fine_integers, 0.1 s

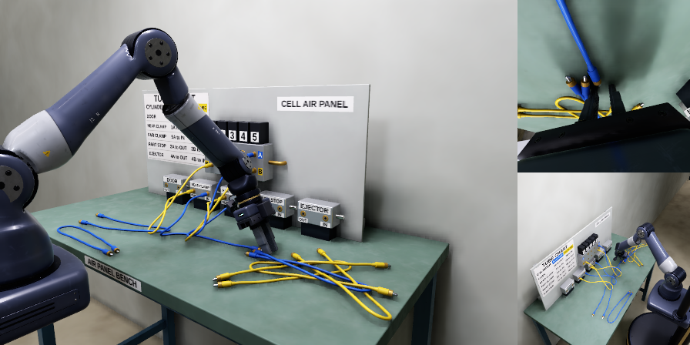R 562 -211 16, 5 -45 -89, 99 14 -1, 22. Base. Camera -146 -756 390, 76 62 -20, 63 -77 -1
56178,-21059,1602,18103,20833,-4431,2155,0,0,0

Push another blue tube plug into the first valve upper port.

56146,-20926,1556,18105,20836,-4432,2156,-3,-3,1
